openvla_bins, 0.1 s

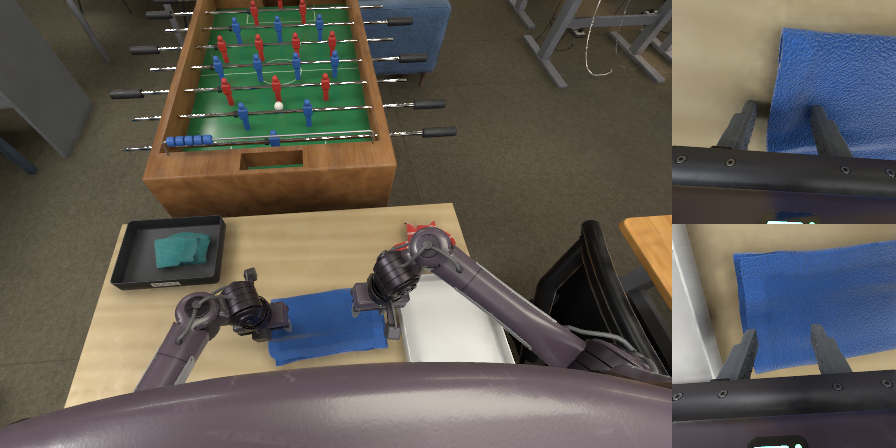R 76 202 752, -16 54 82, -98 3 -21, 54. L -147 254 780, 14 51 85, 98 -19 -5, 54. Base. Camera 815, 0 -53 -85

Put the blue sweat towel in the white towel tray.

128 128 128 128 128 128 125 130 128 128 128 128 128 83 128 128 128
